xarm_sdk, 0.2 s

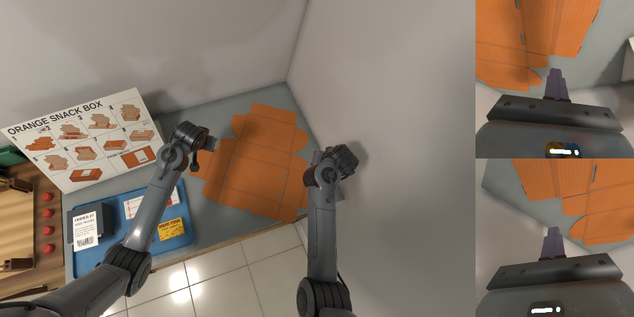R 567 -218 112, 34 -3 -94, 9 100 0, 0. L 553 199 113, 34 -3 -94, 9 100 0, 0. Base. Head 12 68. Camera 216 12 883, 37 8 -93, 21 -98 0
right.set_servo_cartesian([566.6, -218.2, 112.2, -179.9, 19.9, 175.2])
right.set_gripper_position(0)
left.set_servo_cartesian([552.5, 198.8, 112.7, 180.0, 20.1, 175.1])
left.set_gripper_position(0)
base.move(0.0, 0.0, 0.0)
head.move(12.0, 67.9)

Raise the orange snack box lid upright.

right.set_servo_cartesian([569.5, -216.3, 79.6, -180.0, 19.9, 175.1])
left.set_servo_cartesian([581.7, 197.9, 84.9, 179.9, 20.2, 175.0])
base.move(0.1, 0.0, 0.0)
head.move(11.8, 68.0)
